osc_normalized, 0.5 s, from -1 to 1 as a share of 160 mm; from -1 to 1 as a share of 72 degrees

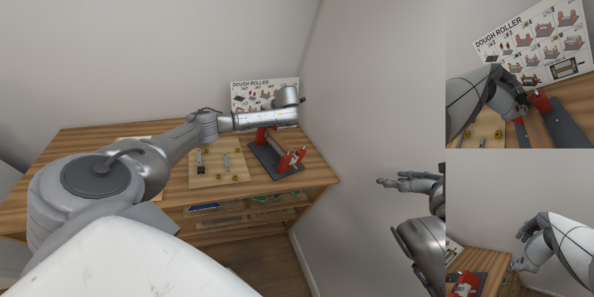R 587 -187 308, 50 50 -70, 70 -71 -1, 50, tips 13 18 134, 25 84 135, 6 84 136, -11 84 132. L 810 249 166, 11 -7 -99, -53 -85 0, 25, tips 15 -30 134, 25 -71 135, 7 -71 135, -11 -68 132. Base. Head 36 47. Camera 121 47 689, 55 40 -73, 59 -81 0

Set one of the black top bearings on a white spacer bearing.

[0.000, 0.000, 0.000, 0.000, 0.000, 0.000, 0.04, 0.000, 0.000, 0.000, 0.000, 0.000, 0.000, 0.000, 0.000, 0.000, 0.000, 0.000, 0.000, -0.002, 0.001, -0.057, 0.000, 0.001, -0.006, 0.82, 0.000, 0.000, 0.000, 0.000, 0.000, 0.000, 0.000, 0.000, 0.000, 0.000, 0.000, 0.000, 0.000, 0.000, 0.000, 0.000, 0.000]
